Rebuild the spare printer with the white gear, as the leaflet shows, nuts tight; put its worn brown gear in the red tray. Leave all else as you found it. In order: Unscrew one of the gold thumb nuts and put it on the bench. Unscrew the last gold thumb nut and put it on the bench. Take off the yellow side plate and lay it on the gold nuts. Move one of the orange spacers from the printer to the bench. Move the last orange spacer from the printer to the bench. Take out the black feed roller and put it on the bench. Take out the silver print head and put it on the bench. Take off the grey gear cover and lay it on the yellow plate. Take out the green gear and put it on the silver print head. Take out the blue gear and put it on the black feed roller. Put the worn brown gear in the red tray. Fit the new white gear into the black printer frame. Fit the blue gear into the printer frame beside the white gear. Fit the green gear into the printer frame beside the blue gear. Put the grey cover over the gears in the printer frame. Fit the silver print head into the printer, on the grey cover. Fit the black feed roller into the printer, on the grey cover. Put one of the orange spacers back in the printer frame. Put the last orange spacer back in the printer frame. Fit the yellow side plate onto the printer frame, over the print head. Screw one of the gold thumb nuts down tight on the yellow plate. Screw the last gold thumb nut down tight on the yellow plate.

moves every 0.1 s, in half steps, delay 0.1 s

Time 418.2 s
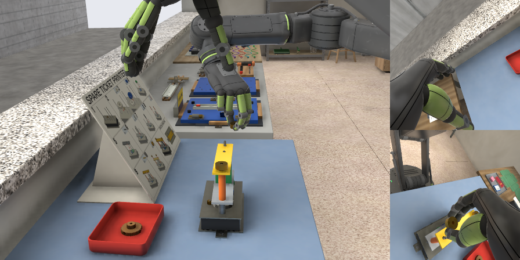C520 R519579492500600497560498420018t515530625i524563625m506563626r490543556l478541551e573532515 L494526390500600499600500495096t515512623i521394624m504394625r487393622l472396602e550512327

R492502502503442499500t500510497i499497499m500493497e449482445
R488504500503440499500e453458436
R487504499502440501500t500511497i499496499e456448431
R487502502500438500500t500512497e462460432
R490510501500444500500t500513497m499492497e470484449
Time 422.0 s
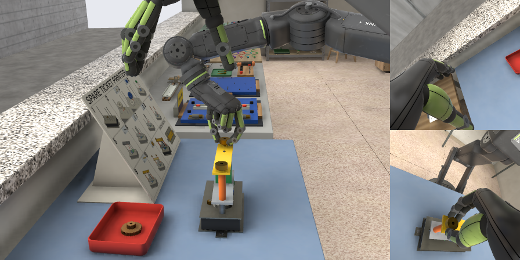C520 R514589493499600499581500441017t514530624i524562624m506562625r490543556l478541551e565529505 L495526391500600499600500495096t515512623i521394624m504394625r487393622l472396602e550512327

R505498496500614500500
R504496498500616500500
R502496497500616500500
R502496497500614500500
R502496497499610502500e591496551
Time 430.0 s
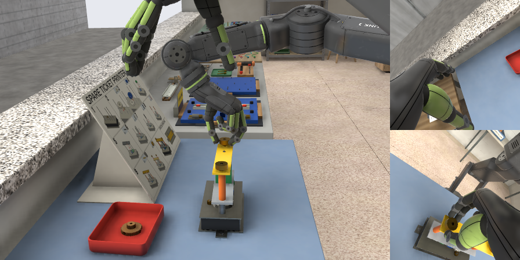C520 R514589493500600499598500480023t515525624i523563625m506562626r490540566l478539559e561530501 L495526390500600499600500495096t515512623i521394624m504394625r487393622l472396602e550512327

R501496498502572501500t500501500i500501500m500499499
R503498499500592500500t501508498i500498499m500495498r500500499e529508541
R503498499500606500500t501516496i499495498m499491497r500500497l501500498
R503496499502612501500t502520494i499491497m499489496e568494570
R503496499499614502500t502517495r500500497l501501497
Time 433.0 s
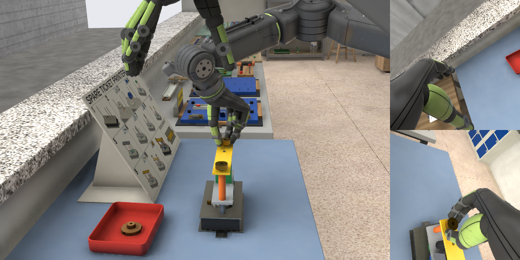C520 R514590493500600500582500557017t515529624i524562625m506560625r490543556l478541551e563524501 L495526390500600499600500495096t515512623i521394624m504394625r487393622l472396602e550512327

R504496498500540500500e483460455
R504494498500518500500
Rt501513496i499494498m501494497
R504496498500500500500t501511497m501494498
hold
Rt501512497i498495498
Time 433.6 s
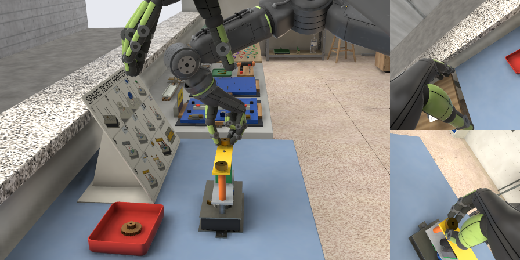C520 R515590493500600500592500540018t515528624i524562625m507560625r490543556l478541551e561518495 L495526390500600499600500495096t515512623i521394624m504394625r487393622l472396602e550512327

R501496498500498500500t500507498i499497499m500496498
R501496498500494500500t500501500i500499500m500499500
R503496499500484500500t500498500i501501500m500502500
R503496499499466502500t500496500i500503500m500504500
R503498499499442502500t500495500i500506500m500508500r500499501l500499501e511474502
R503498499500416500500i500506500m500509499r500500503l501497503e518478516
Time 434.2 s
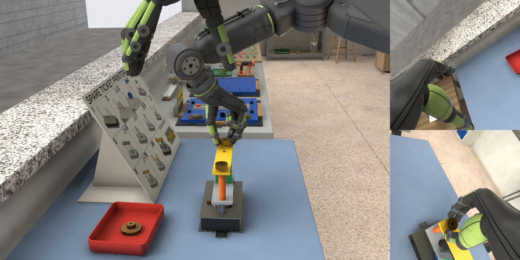C520 R515590493500600499585500553022t515526624i524564625m507563625r490543556l478541551e562517496 L495526390500600500600500495096t515512623i521394624m504394625r487393622l472396602e550512327

R504498498501400498500t500499500m500506499r500499504l500498505e529498541
R501498498500394500500m500502500r500497504e538508556
R501498498499392502500r500498506l500500503e549514565
R501496498499392502500l500501503e556524569
R501498498500392500500e566538576
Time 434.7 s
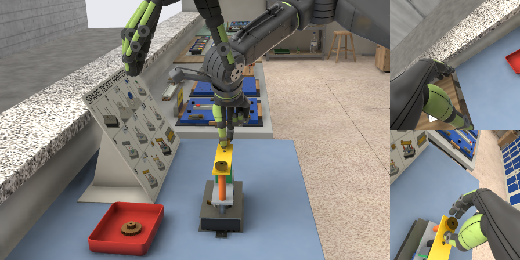C520 R514590493500600499509501600032t515523624i524570625m507571625r490540562l478539556e572515508 L495526390500600500600500495096t515512623i521394624m504394625r487393622l472396602e550512327

R503498499502392501500r500500502l501500502
R503498499501392503500e586544569
R501498498500390500500r500500501
R502498501500394500500l500500501
R501496498500404500500
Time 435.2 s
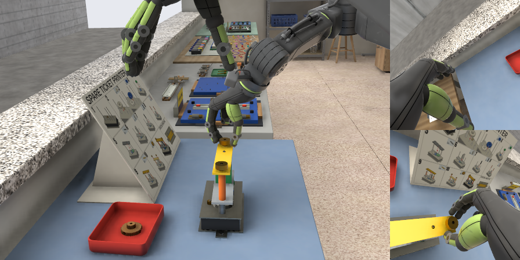C520 R514590493500600500413500550032t515523624i524570625m507570625r490540566l479539559e598528529 L495526391500600499600500495096t515512623i521394624m504394625r487393622l472396602e550512327

R501498498500412500500
R500498500500420500500
R500500500497426501500
R503498499497428501500
R503496499500428500500
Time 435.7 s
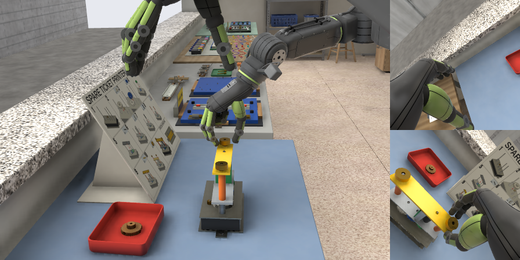C520 R514590493500600500402500480032t515523624i524570625m507570625r490540566l478539559e606532532 L495526390500600499600500495096t515512623i521394624m504394625r487393622l472396602e550512327

R501498498502428501500e482512496
R499498497500428500500
R502498497500420500500e456520487
R502496497499410502500
R504500498500402500500
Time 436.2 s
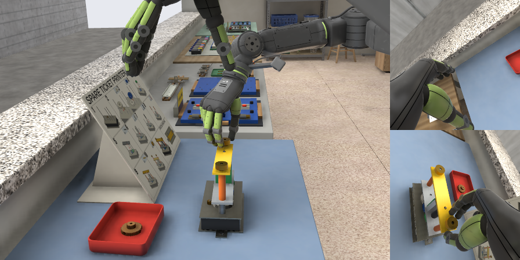C520 R514590493500600500445500416032t515523624i524570625m507570625r490540566l478539559e596536530 L495526390500600499600500495096t515512623i521394624m504394625r487393622l472396602e550512327

R502498497500396500500e411502455
R502496497500392500500
R502496497500390500500
R504498498502390501500e411500427
R504498498502392501500
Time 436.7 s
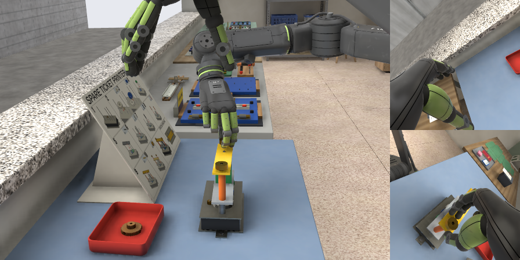C520 R514590493499600499541499409032t515523624i524570625m507570625r490540566l478539559e573537515 L495526390500600499600500495096t515512623i521394624m504394625r487393622l472396602e550512327

R504496498503394499500e434490427
R504498498503400499500e453472436
R502496501504410500500e465458446
R503494502504430500500
R503494499502452501500e486484480
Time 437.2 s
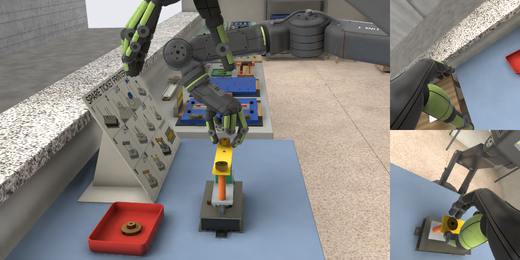C520 R514590493500600499597500477032t515523624i524570625m507570625r490540566l478539559e561531501 L495526390500600500600500495096t515512623i521394624m504394625r487393622l472396602e550512327

R502498501500474500500
hold
hold
hold
R504496498502504501500t500504500i500496500m499495500
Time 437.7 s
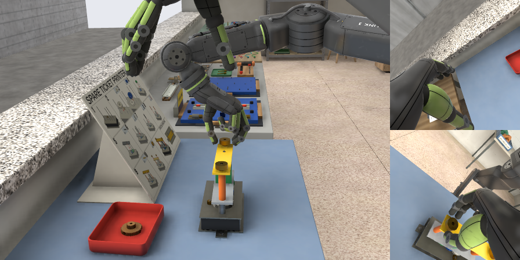C520 R514590493500600499600500493032t515523624i524570625m507570625r490540566l478539559e561530500 L495526390500600499600500495096t515512623i521394624m504394625r487393622l472396602e550512327

R504496498502506501500
R504498498500506500500t500504500m500495500
R502498497500506500500t500504500i500496500m500495500
R501498498500506500500t500499500i500496500m500495500
R504498498500508500500m500495500
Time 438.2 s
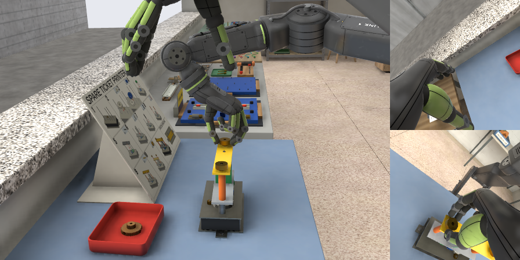C520 R514590493500600500599500488021t515528624i524564625m506564625r490540566l478539559e561530500 L495526390500600499600500495096t515512623i521394624m504394625r487393622l472396602e550512327

R504498498500514500500i499496500m500500499
R501498498500526500500i499496500
R501498498499550502500t500503500i499500500m500497499e504504509
R501498498501574503500t500508499i499498499m500494499r500500499l500500499
R501496498502594501500t501513497i499495498m500492498r500500497l501500497
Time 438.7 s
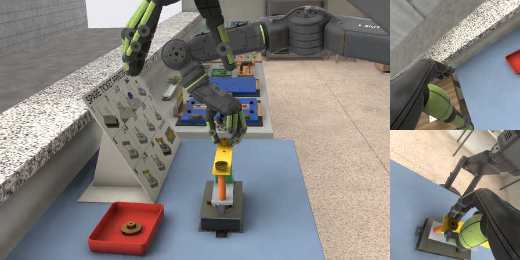C520 R514590493499600499591500459021t515527624i524563626m506562625r490540566l478539559e563531504 L495526390500600499600500495096t515512623i521394624m504394625r487393622l472396602e550512327

R503496499500606500500t502514496i499492497m499491496e549500558
R503496499499612502500t502515495i499492497m499491496r500500497
R503498499499614502500t502516495i499491497m499490496r500500497l501500498
R503496499499614502500t502517495l500500498
R503496499500612500500r500500497l500500498
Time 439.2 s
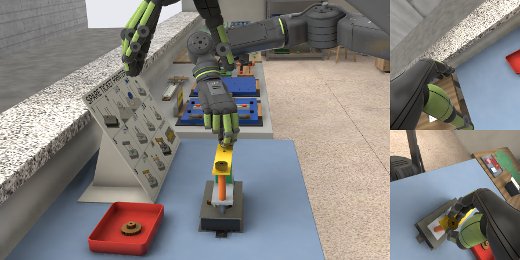C520 R514590493500600500513500401017t515529624i524562625m506561625r490540562l479539556e583531522 L495526391500600500600500495096t515512623i521394624m504394625r487393622l472396602e550512327

R503496499502604501500i498491497r500500497l500500498
R503496499501598503500
R503496499501588503500r500501497l500501498e563492524
R504496498499576502500
R504496498499570502500
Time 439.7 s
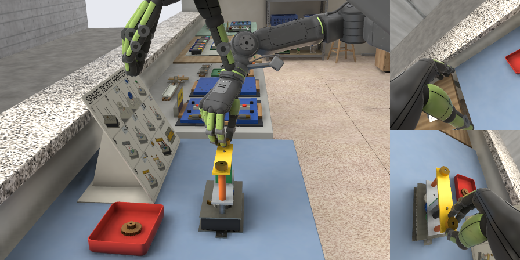C520 R514590493500600500428500430017t515529624i524562625m506561625r491540558l479540553e602530531 L495526390500600499600500495096t515512623i521394624m504394625r487393622l472396602e550512327

R504496498502568501500t503517495r499501499l500501499
R504496498503568499500e511508505
R504496498502568501500e501524503
R504496498502570501500m500490495r500502499l500501499
R504496498502576501500
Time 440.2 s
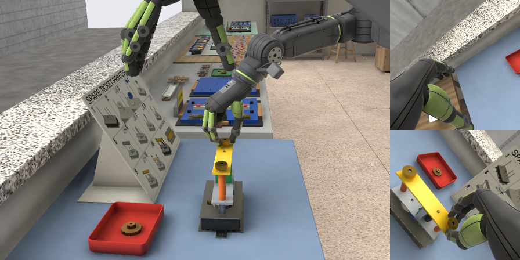C520 R514590493500600500402500481017t515529624i523562625m506561625r490541556l478541551e606532533 L495526390500600499600500495096t515512623i521394624m504394625r487393622l472396602e550512327

R504496498503584499500
R504496498501592498500
R504496498501602498500
R502496497503610499500e406474450
R502496497503614499500
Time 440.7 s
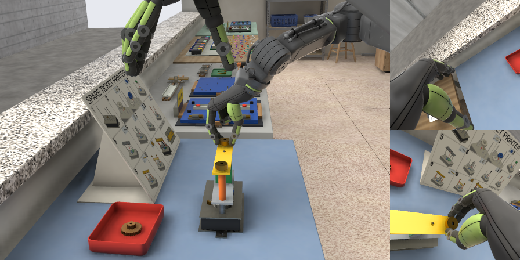C520 R514590494500600499420501560017t516529624i524562625m506560625r490543556l478542551e593529528 L495526390500600499600500495096t515512623i521394624m504394625r487393622l472396602e550512327

R504496498503614499500
R504496498503614499500e419498436
R502496497504614498500e429488433
R502496497501612498500e437480431
R504496498501612498500e448480435
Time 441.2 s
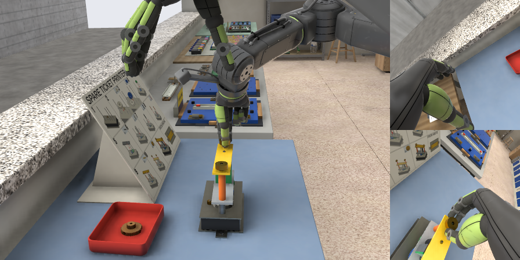C520 R514590493500600499515501599017t515529624i523562625m506560625r490543556l478542551e571526512 L495526390500600499600500495096t515512623i521394624m504394625r487393622l472396602e550512327

R504496498501614498500e458498446
R501496498502598501500e468502457
R504496498500568500500e476474455
R503494499500540500500e483460455
R503494499502518501500t500512497i499494499m500493498
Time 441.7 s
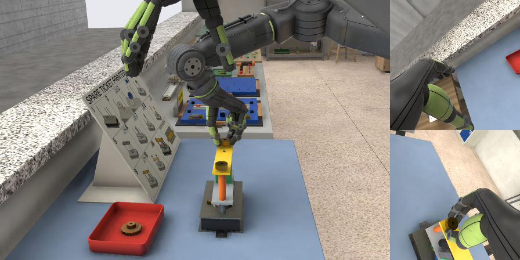C520 R514590493500600499590500545017t515529624i523562625m506560624r490543556l478542551e561519496 L495526390500600499600500495096t515512623i521394624m504394625r487393622l472396602e550512327

Ri499494498m500493497
Rt501511497i499494498m500493497
hold
R503496499500498500500t501507498i500497499m500496498
R501496498500494500500t500501500i500500501m500499500
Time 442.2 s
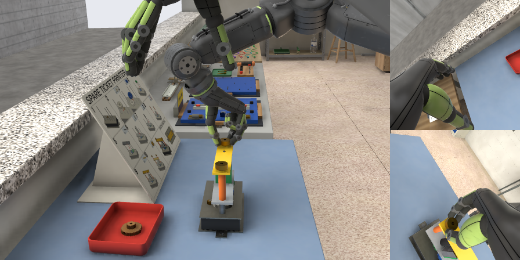C520 R514590493500600500591500540018t515528624i523562625m506560625r490543556l478542551e561518495 L495526390500600499600500495096t515512623i521394624m504394625r487393622l472396602e550512327

R501496498500482500500t500498500i500502500m500502500
R503496499500464500500t500496500i500504500m500504500
R503498499500440500500t500494500i500506500m500509500r500499502l500499501e511476505
R503498499500414500500i500506500m500509500r500498504l500498504e521480522
R503498499500398500500t500499500m500505500r500497505l501497504e534494544
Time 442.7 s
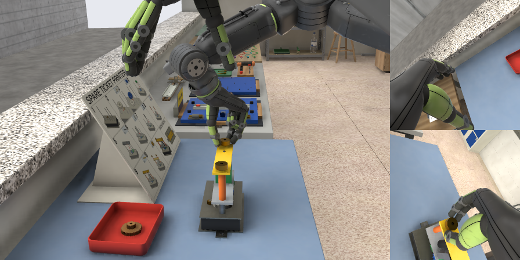C520 R514590493500600500577500564026t515524624i524566625m506565625r490543556l478542551e563515496 L495526390500600499600500495096t515512623i521394624m504394625r487393622l472396602e550512327

R503498499498392499500r500499506l501498505e541504556
R501498498500392500500l501500503e549516565
R501496498499392502500t500501500r500500504l500500503e558528573
R501498498499392502500l500500503e570542578
R501498498500392500500r500500502l500500502
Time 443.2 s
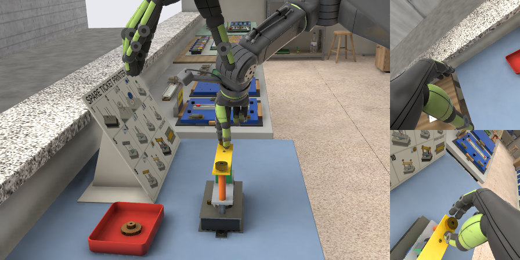C520 R514590493500600499476501597032t515523624i524570625m506570625r490541564l478539557e580520517 L495526390500600500600500495096t515512623i521394624m504394625r487393622l472396602e550512327

R501498498502392501500r500500502
R501496498502392501500l501500501e587542558
R503498499500396500500
R503498499500404500500
R501498498497412501500
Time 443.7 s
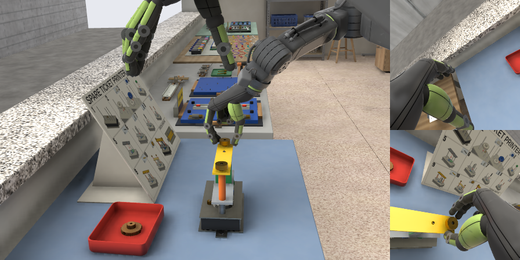C520 R514590493500600501408500540031t515524624i524570625m506570625r490540566l479539560e598528529 L495526390500600499600500495096t515512623i521394624m504394625r487393622l472396602e550512327

R501498498498420499500
R500500500500426500500e517504506
R500498500500430500500
R501496498500430500500
R501498498500428500500e479522496
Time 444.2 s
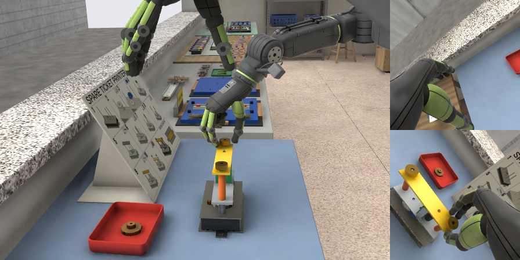C520 R514590493500600501406501466031t515524624i524570625m506570625r490540566l479539560e605532532 L495526390500600499600500495096t515512623i521394624m504394625r487393622l472396602e550512327

R501498498499426502500
R504498498499418502500
R502496497500410500500
R502498497500402500500
R502498497500396500500
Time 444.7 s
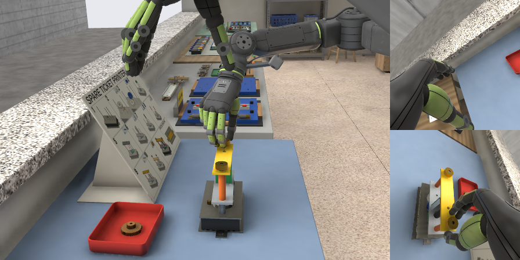C520 R514590493500600500463500407031t515524624i524570625m506570625r490540566l479539560e591536528 L495526391500600499600500495096t515512623i521394624m504394625r487393622l472396602e550512327

R502498497500392500500
R502498497500390500500
R504498498502390501500e411500427
R504496498502390501500
R504496498503394499500e436488428
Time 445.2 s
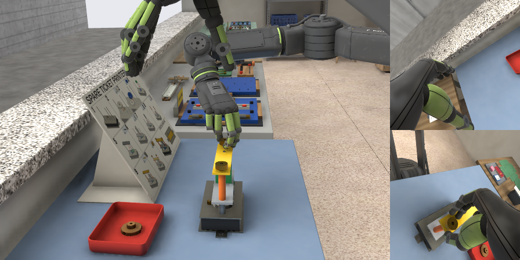C520 R514590493499600499560500420031t515524624i524570625m506570625r490540566l479539560e568537510 L495526390500600499600500495096t515512623i521394624m504394625r487393622l472396602e550512327

R504498498503400499500e453468436
R502496501504410500500e466462449
R503494502503432499500e481470465
R504496500500456500500
R503498499502478501500
